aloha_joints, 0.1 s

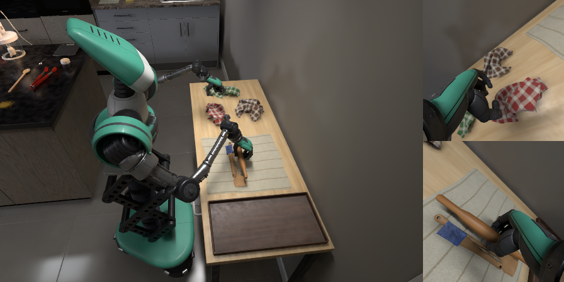R joints 42 12 -47 95 17 -93 43, 499 -6 918, -16 -2 -99, 98 8 -16, 23, tips 15 26 124, 20 64 125, 4 65 125, -12 64 121, -28 61 109. L joints -10 50 25 122 50 -79 14, 420 409 989, -1 -1 -100, -100 -7 1, 19, tips 17 -23 106, 17 -71 107, 7 -43 74, -10 -40 66, -21 -39 59. Torso joints 318. Base. Camera 268 -848 1863, 7 71 -70, 99 -10 0
[-0.172, 0.876, 0.433, 2.124, 0.873, -1.382, 0.246, 0.19, 0.017, -0.023, 0.106, 0.017, -0.071, 0.107, 0.007, -0.043, 0.074, -0.010, -0.040, 0.066, -0.021, -0.039, 0.059, 0.725, 0.208, -0.816, 1.665, 0.302, -1.616, 0.747, 0.24, 0.015, 0.026, 0.124, 0.020, 0.064, 0.125, 0.004, 0.065, 0.125, -0.012, 0.064, 0.121, -0.028, 0.061, 0.109, 0.318, 0.000, 0.000, 0.000]

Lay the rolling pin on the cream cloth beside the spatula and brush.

[-0.171, 0.877, 0.433, 2.124, 0.873, -1.383, 0.247, 0.20, 0.017, -0.023, 0.106, 0.017, -0.071, 0.108, 0.007, -0.043, 0.074, -0.010, -0.040, 0.066, -0.021, -0.039, 0.059, 0.728, 0.215, -0.862, 1.637, 0.298, -1.595, 0.828, 0.09, 0.014, 0.048, 0.118, 0.020, 0.052, 0.121, 0.004, 0.060, 0.124, -0.013, 0.061, 0.121, -0.028, 0.061, 0.109, 0.318, 0.000, 0.000, 0.000]
